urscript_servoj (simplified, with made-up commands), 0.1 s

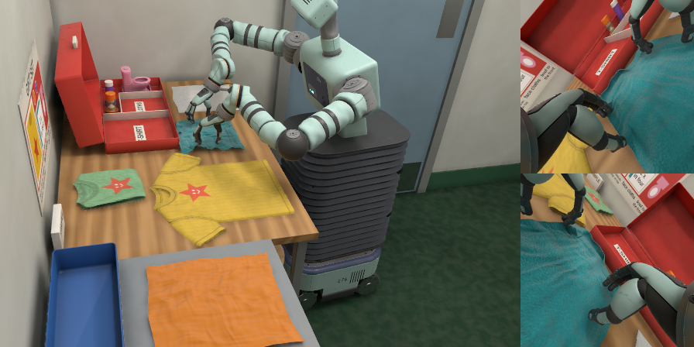R joints 94 68 -79 124 74 -80 101, 539 -138 816, -1 0 -100, 99 16 -1, 45, tips 13 10 105, 17 68 106, 4 69 105. L joints 83 45 -60 112 75 -96 92, 554 30 817, 0 0 -100, -94 33 0, 46, tips 13 -10 105, 18 -68 106, 3 -69 105. Torso joints 121. Base. Camera 985 1469 1671, -34 -77 -55, -93 36 7
right: servoj([1.6473, 1.1835, -1.3821, 2.1566, 1.2960, -1.4017, 1.7663])
right: rq_move(111)
right: set_thumb([0.013, 0.010, 0.105])
right: set_index([0.017, 0.068, 0.106])
right: set_middle([0.004, 0.069, 0.105])
left: servoj([1.4547, 0.7770, -1.0484, 1.9481, 1.3115, -1.6766, 1.6044])
left: rq_move(109)
left: set_thumb([0.013, -0.010, 0.105])
left: set_index([0.018, -0.068, 0.106])
left: set_middle([0.003, -0.069, 0.105])
set_torso([0.121])
set_base([0.000, 0.000, 0.0000])

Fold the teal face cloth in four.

right: servoj([1.6427, 1.1623, -1.3987, 2.1697, 1.2829, -1.4656, 1.8830])
right: rq_move(110)
left: servoj([1.4494, 0.7635, -1.0710, 1.9591, 1.2929, -1.7268, 1.7109])
left: rq_move(107)
left: set_thumb([0.013, -0.009, 0.105])
left: set_index([0.018, -0.069, 0.106])
set_base([0.000, 0.000, 0.0001])
